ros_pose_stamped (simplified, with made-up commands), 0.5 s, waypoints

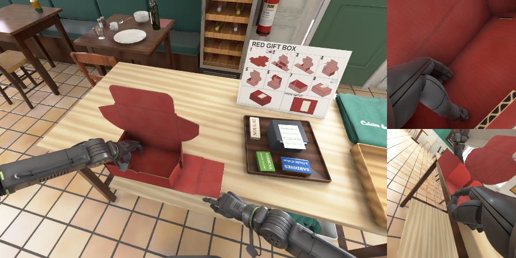R 310 -84 776, 23 31 -92, 56 73 39, 0, tips 28 66 80, 24 93 101, 5 33 54, -8 32 49, -18 31 46. L 496 232 794, 2 0 -100, -92 40 -2, 66, tips 11 1 104, 17 -78 106, 4 -78 105, -10 -79 102, -23 -80 90. Base. Head 0 50. Camera 126 -2 1418, 64 0 -77, 0 -100 0
right_pose: {position: {x: 0.3103, y: -0.0841, z: 0.7758}, orientation: {x: 0.314, y: 0.928, z: 0.189, w: 0.061}}
right_gripper: {position: 0.0000}
right_thumb: {thumb_x: 0.0277, thumb_y: 0.0656, thumb_z: 0.0797}
right_index: {index_x: 0.0238, index_y: 0.0928, index_z: 0.1013}
right_middle: {middle_x: 0.0048, middle_y: 0.0333, middle_z: 0.0542}
right_ring: {ring_x: -0.0082, ring_y: 0.0318, ring_z: 0.0494}
right_little: {little_x: -0.0184, little_y: 0.0314, little_z: 0.0455}
left_pose: {position: {x: 0.4958, y: 0.2323, z: 0.7943}, orientation: {x: -0.548, y: 0.837, z: -0.006, w: 0.007}}
left_gripper: {position: 0.0663}
left_thumb: {thumb_x: 0.0105, thumb_y: 0.0008, thumb_z: 0.1042}
left_index: {index_x: 0.0174, index_y: -0.0779, index_z: 0.1056}
left_middle: {middle_x: 0.0035, middle_y: -0.0782, middle_z: 0.1049}
left_ring: {ring_x: -0.0105, ring_y: -0.0792, ring_z: 0.1024}
left_little: {little_x: -0.0234, little_y: -0.0801, little_z: 0.0898}
base: {forward: 0.0000, left: 0.0000, turn_left: 0.000}
head: {pan: -0.001, tilt: 0.878}

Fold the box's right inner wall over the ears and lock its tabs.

right_pose: {position: {x: 0.3295, y: -0.1018, z: 0.7291}, orientation: {x: 0.359, y: 0.902, z: 0.225, w: 0.087}}
right_thumb: {thumb_x: 0.0275, thumb_y: 0.0659, thumb_z: 0.0796}
right_index: {index_x: 0.0238, index_y: 0.0918, index_z: 0.1023}
right_middle: {middle_x: 0.0047, middle_y: 0.0333, middle_z: 0.0541}
right_ring: {ring_x: -0.0082, ring_y: 0.0312, ring_z: 0.0502}
right_little: {little_x: -0.0185, little_y: 0.0311, little_z: 0.0457}
left_pose: {position: {x: 0.4948, y: 0.2342, z: 0.7844}, orientation: {x: -0.548, y: 0.836, z: -0.014, w: 0.012}}
left_gripper: {position: 0.0645}
left_thumb: {thumb_x: 0.0123, thumb_y: -0.0016, thumb_z: 0.1049}
left_index: {index_x: 0.0173, index_y: -0.0778, index_z: 0.1055}
left_middle: {middle_x: 0.0036, middle_y: -0.0786, middle_z: 0.1050}
left_ring: {ring_x: -0.0105, ring_y: -0.0793, ring_z: 0.1023}
left_little: {little_x: -0.0231, little_y: -0.0795, little_z: 0.0902}
base: {forward: 0.0001, left: -0.0003, turn_left: 0.000}
